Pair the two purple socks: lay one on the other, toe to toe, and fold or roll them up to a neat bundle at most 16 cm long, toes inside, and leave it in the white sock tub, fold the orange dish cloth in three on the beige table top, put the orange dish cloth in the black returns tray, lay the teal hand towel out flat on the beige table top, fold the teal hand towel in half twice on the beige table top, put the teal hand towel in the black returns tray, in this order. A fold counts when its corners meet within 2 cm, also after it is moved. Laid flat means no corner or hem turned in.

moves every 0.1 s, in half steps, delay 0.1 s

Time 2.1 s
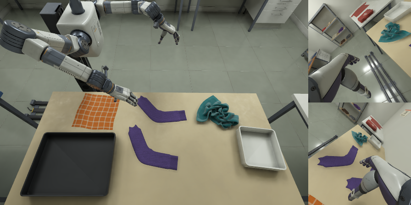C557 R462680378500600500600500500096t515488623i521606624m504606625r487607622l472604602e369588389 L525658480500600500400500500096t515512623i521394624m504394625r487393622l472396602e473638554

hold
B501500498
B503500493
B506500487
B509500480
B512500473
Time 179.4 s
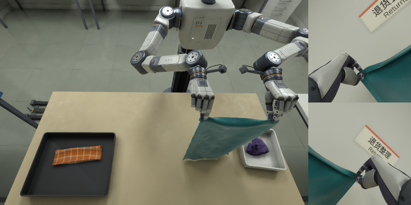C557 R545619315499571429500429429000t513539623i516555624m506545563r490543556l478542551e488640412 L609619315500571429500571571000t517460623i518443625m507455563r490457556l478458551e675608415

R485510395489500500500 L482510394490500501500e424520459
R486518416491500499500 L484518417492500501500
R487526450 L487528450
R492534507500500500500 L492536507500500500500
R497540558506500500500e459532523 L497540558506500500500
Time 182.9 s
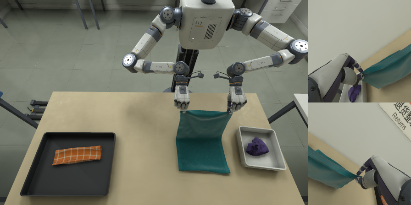C557 R541678362500593464500464407000t513539623i516555624m506545563r490543556l478542551e468664437 L605678362500593464500536593000t517460623i518444625m507455563r490457556l478458551e685627421

R500570572516500499500 L500568572517500500500
R500566568515500501500 L500566568515500499500
R500564566515500501500 L499564564513500500500
R502562565513500500500 L499562564513500500500
R500562566511500500500 L500562566513500500500
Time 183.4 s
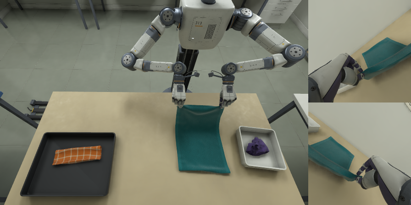C557 R541696381500597477500477403000t513538623i516555624m506545563r490543556l478542551e465670446 L605696381500597477500523597000t517461624i518444624m507455563r490457556l478458551e686636423

R499562564511500500500e489514536 L500560566511500500500e496534508
R499562564511500500500e488512534 L501562563511500500500e496534508
R502562565511500500500e492514537 L499564564511500500500e495538510
R502562565511500500500e492514539 L499564564510500499500e493542509
R501562563510500499500e492514539 L500562566510500499500e493540511
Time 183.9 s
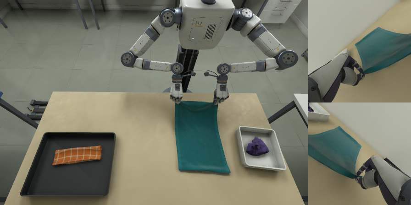C557 R541713399499599487500487401000t514538623i516554624m506545563r490543556l478542551e462675456 L605712398500599487500513599000t517461624i518444624m507455563r490457556l478458551e686646426

R500564566511500500500e494514538 L500562566511500500500e494542513
R500564566511500500500e496514537 L502562565511500500500e493542515
R499562564511500500500e495512535 L502564565511500500500e493542515
R500558561511500500500e497510533 L500560561510500499500e490542514
R500552555508500499500 L500552555508500499500e490536514
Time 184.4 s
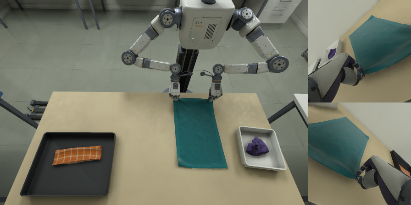C557 R541729416500600496500496400000t514538623i516554624m506545563r490543556l478542551e461678466 L605729416500600496500504600000t517461624i518444624m507455563r490457556l478458551e684657430

R500532532 L499532534
R498514513502500499500 L500512513503500501500
Li501514495
hold
hold
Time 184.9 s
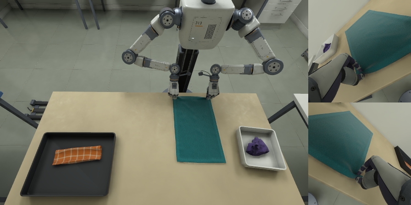C557 R541737424500600500500500400000t514538623i516554624m506545563r490543556l478542551e461679470 L605736424500600500500500600000t517461624i517444624m507455563r490457556l478458551e682662432

hold
L501500502t500487496i502511496
R501500502 Lt500489496i501509496
R501500504t502510497i501492497m500500502r500499502l500499501 L499500504t500492497i501506498m499500502r500501502l500501501
R499500504t502500500i500501500m500500504r500499503l501499503 L499500504t499501499i500499500m499500504r500501504l501502505
R499500504t502494501i499507501m500498508r500498508l501497506 L499500504t499507500i499494501m500500507r500502508l501502506
R499500504t502491501i499511501m500499509r500499505l501498507 L499500504t499508501i499492501m500501505r500501505l501502507
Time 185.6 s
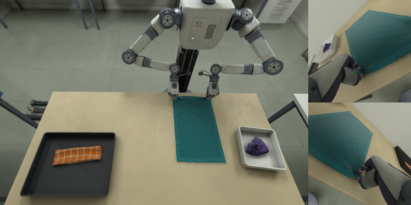C557 R542736424500600500500500400000t513537623i516555624m507545565r490542558l478541552e461680471 L605736424500600500500500600000t516462624i516444625m506456565r490458558l478459552e682662432

R501500504t501491501i499510501 L499500504t500509501i499491501m500500503
R499500504t500493501i499507501m500500502r500500502l500500502 L499500504m500500502r500500502
Rt500496500i500504500m500500501l500500501 L501500504t500504500i500496500m500500502
R499500503t500495500i500506500r500500502 L501500504t500504500i500496500m500500502r500500502
R501500504i500506500r500500502 L501500504t500504500i500495500m500500502r500500502
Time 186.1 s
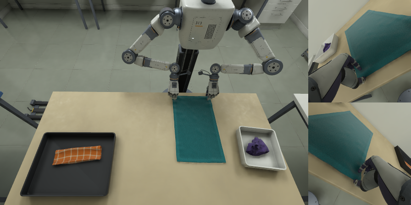C557 R541736425500600500500500400013t515527625i515567625m507543573r491541564l479539559e460679471 L605736425500600500500500600013t515472625i515434626m507456571r490460564l479461559e682662432

R502496506i499505501 L499496504i500497500m500500502
R501476508t500499500 L500476506
R499454509t500502500 L499456509498500501500
R498442501494500500500t500501500i500497500 L501444502494500500500e506480492
R497444492490500501500 L502444493491500499500e502478487
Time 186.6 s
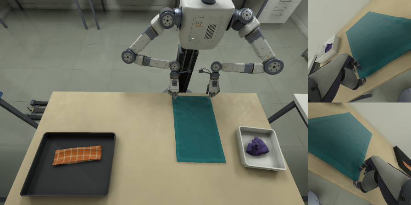C557 R541732427500600500500500400020t515524624i515573626m507543574r491540566l479539559e460679471 L605731427499600500500500600018t515476625i515430626m507456574r490460566l479461559e683662432

R497466492 L503464490
R499488496498500501500 L501488496497500499500
hold
hold
hold
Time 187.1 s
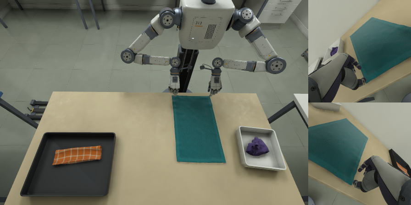C557 R541724426500600495500495400017t515524624i515571626m507543574r491541566l479539559e459678471 L605724426500600495500505600018t515476625i515430626m507456574r490460566l479461559e684659431

hold
hold
L500502500
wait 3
R503520503 L502520499500502500500
R508540504500502500500 L504538501
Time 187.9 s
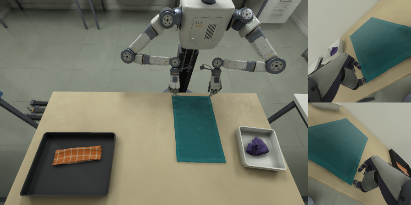C557 R541724426500600495500495400017t515524624i515571626m507543574r491541566l479539559e459678471 L605724426500600495500505600018t515476625i515430626m507456574r490460566l479461559e683659431

R508546506 L505546502
R506544504e508508504 L505544502
R503540501 L502542499
R500536500 L500536500e494510502
R500522500 L500522500e495504498
